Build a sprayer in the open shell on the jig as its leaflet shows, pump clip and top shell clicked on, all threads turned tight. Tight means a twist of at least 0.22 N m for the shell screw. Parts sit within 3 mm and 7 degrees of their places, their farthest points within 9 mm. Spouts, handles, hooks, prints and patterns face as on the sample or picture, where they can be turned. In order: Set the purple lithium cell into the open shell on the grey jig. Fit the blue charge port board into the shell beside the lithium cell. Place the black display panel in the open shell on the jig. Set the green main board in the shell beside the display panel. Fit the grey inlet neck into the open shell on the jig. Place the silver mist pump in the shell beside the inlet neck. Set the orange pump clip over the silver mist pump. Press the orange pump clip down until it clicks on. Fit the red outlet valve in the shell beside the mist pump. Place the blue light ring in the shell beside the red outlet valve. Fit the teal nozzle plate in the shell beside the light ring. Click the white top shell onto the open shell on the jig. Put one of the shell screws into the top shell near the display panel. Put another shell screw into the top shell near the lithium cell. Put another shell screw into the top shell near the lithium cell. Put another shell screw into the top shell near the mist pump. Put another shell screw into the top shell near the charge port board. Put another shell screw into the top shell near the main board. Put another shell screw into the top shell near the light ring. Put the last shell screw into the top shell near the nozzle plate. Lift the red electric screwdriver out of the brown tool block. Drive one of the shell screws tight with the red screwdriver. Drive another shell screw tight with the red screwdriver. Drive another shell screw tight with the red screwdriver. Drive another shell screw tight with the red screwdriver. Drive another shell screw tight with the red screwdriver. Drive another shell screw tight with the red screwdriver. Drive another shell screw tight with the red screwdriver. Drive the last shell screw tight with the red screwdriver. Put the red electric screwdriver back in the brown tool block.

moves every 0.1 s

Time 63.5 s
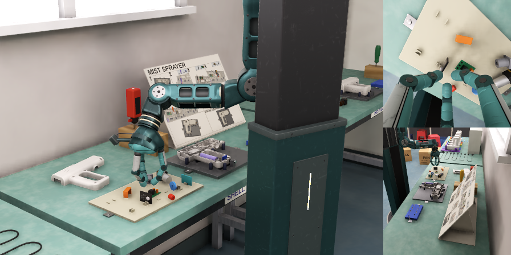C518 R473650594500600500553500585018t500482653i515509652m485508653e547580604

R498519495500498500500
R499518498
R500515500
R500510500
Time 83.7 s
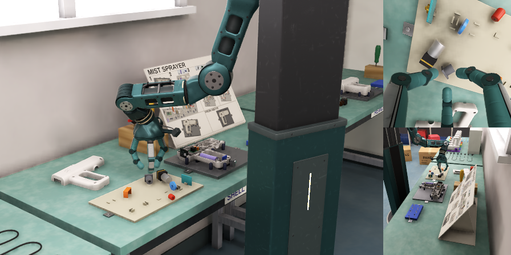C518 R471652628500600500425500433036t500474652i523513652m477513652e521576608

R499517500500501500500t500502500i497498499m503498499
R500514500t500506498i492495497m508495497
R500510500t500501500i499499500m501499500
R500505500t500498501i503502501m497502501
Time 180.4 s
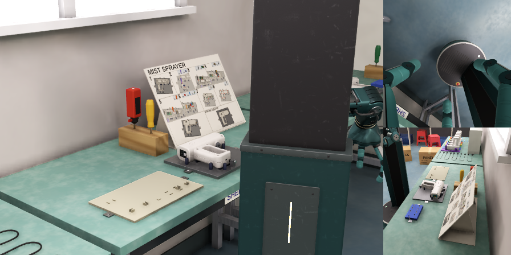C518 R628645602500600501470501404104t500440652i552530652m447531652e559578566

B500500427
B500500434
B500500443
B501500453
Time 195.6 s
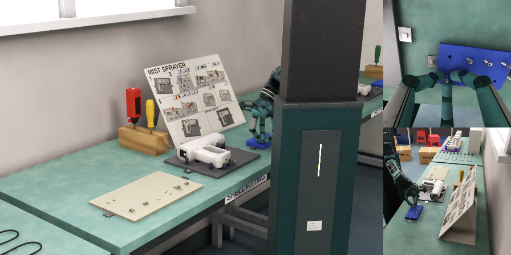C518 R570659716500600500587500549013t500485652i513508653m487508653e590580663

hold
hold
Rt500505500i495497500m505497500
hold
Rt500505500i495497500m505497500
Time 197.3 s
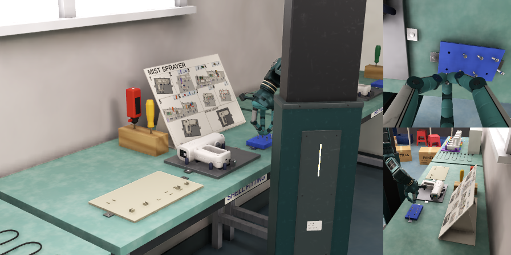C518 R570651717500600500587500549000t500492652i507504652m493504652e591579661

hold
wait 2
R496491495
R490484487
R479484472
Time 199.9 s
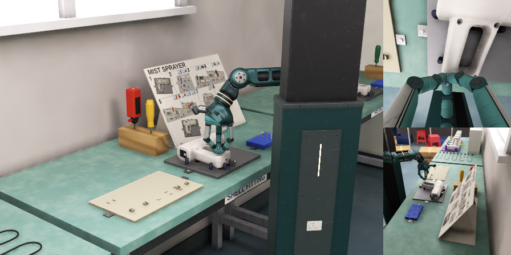C518 R526647656500600500588500547000t500492651i507504651m493504651e606578670

Ri496496498m504496498
Ri496496498m504496498
R501500500i496496498m504496498
R501497500i496496498m504496498
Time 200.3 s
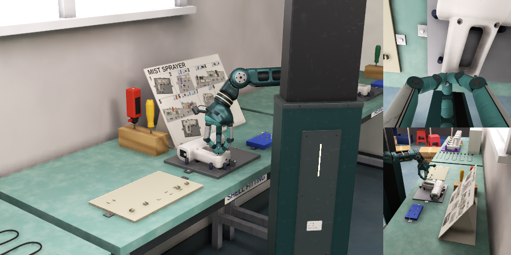C518 R526647656500600500588500547000t500492651i507504652m493504652e606578671

R501497500i496496497m504496497
Ri496496497m505496497
R501501500i496496497m505496497
R501504500i496496497m504496497
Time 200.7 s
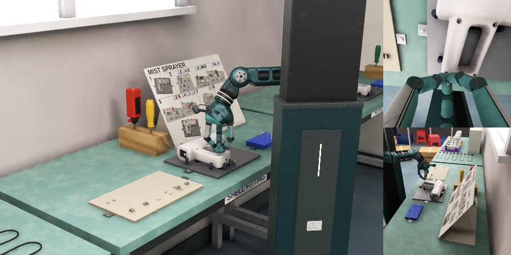C518 R526646656500600500588500547000t500492651i507504651m493504652e607578671

R500505500i496496497m504496497
Ri496496498m504496497
Ri497496498m504496498
Ri496496498m504496498
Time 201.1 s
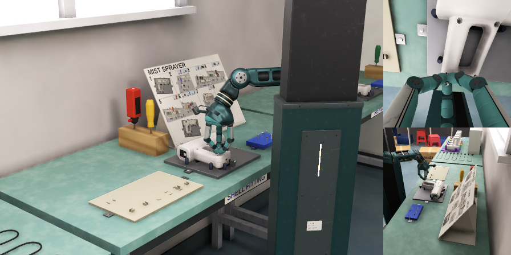C518 R526647656500600500588500547000t500492651i507504651m493504651e606578671

Ri496496498m504496498
R501500500i496496498m504496498
R501497500i496496498m504496498
R500497500t500504498i496496497m504496497
R498498501i496496497m504496497
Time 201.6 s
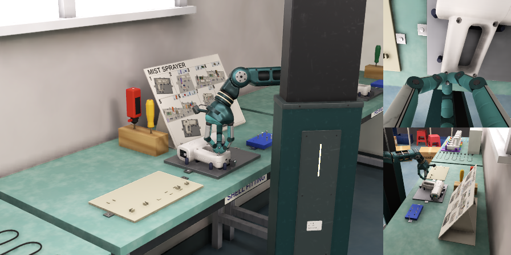C518 R526646656500600500588500547000t500492651i507504652m493504652e607578671

R498500501i496496497m504496497
R499504501i496496497m504496497
R500505500i496496497m504496497
R500503500i496496498m504496497
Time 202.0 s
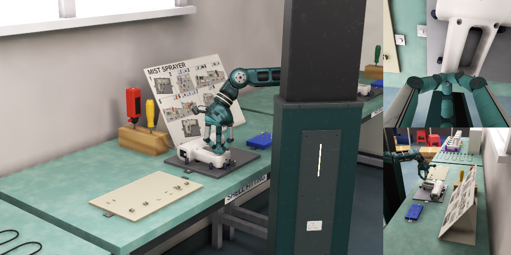C518 R526648656500600500588500547000t500492651i507504651m493504652e606578670

Ri496496498m504496498
Ri496496498m504496498
Ri496495497m504496497
Rt500502499i498498499m502498499
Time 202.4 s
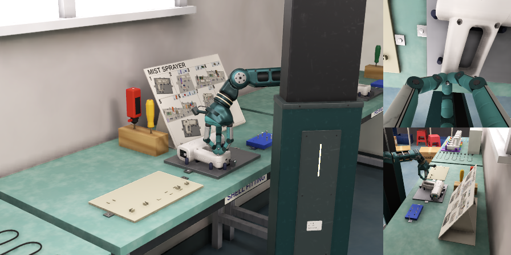C518 R526648656500600500588500547000t500492651i507504652m493504652e606578670

Rt500501500i500500499m500500499
Rt500499500i501501500m499500500
Rt500498500i501501500m499501500
Rt500497500i502501500m498501500
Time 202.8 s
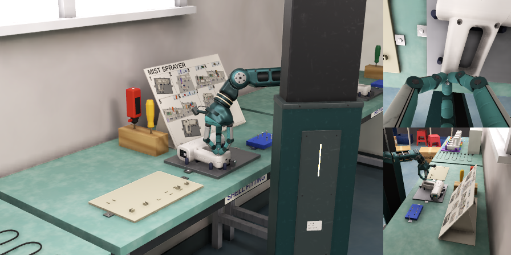C518 R526648656500600500588500547003t500491652i508505652m492505652e606578670

Rt500497500i502501500m497501500
Rt500497500i503502500m497502500
Rt500497500
Rt500498501i502501501m498501501
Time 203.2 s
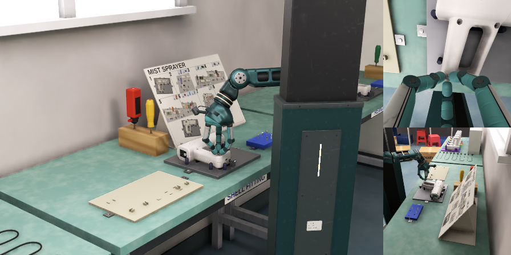C518 R526648656500600500588500547009t500487652i511506652m489506652e606578670

hold
R500497500i501501500
R500492500t500499500
R504489508
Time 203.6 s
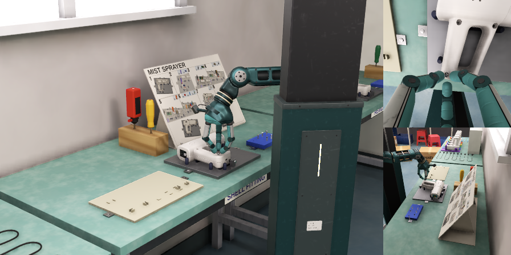C518 R526646656500600500588500547012t500485652i512507652m488507653e606578670

R512489521
R522494536
R529500548
R532505554
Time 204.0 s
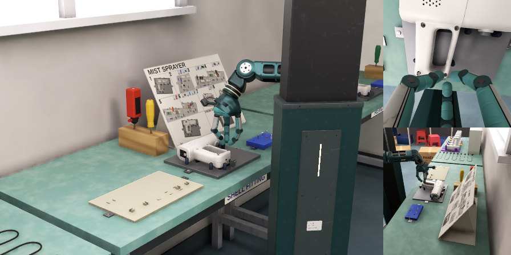C518 R535644672500600499589501547013t500485652i513507652m488507653e613577664

R532507555
R532508554
R532507556501500499500
R533507558
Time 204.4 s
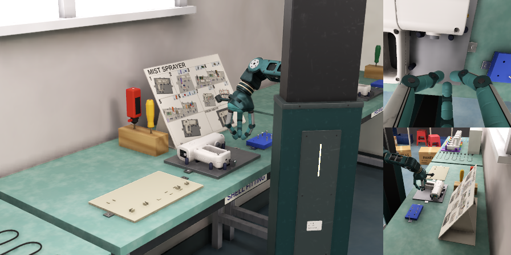C518 R547647694499600499589501546013t500485652i513507652m488507653e605577652

R534507558
R534508558
R534508558
R532511555
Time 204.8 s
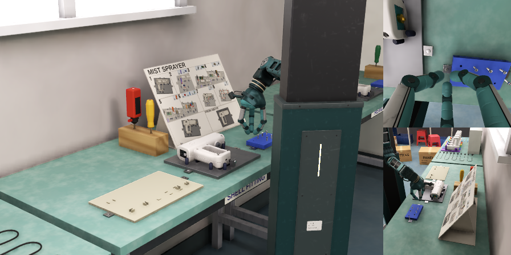C518 R560650718499600500589501546013t500485652i513507652m488507653e592579661

R527517546
R519520532
R510519516
R503514504
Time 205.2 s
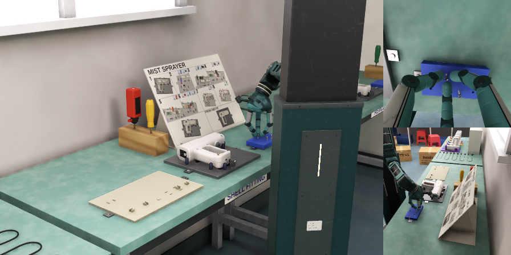C518 R567658729500600499589501546013t500485652i513507652m488507653e589580675

R500508499
hold
hold
R500500500500501500500t500502500i499499500m502499500
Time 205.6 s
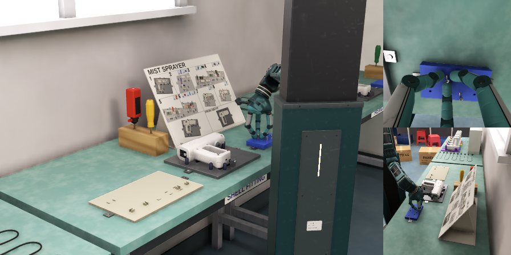C518 R567659729500600500589500546013t500485652i513507652m488507653e589580675

Rt500505500i496498500m505497500
Rt500505500
Rt500505500i496498500m505497499
Rt500505500i496498500m505497499
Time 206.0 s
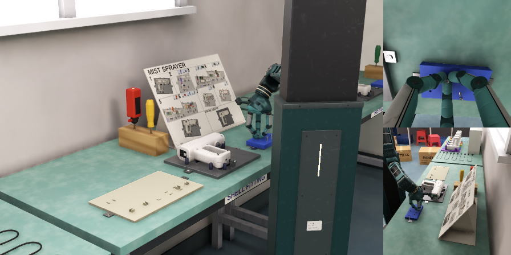C518 R567659729500600500589500546003t500490653i510506653m492505653e589580675

Rt500502499i497498498m504498498
Rt500504497i494496496m507496496
hold
hold
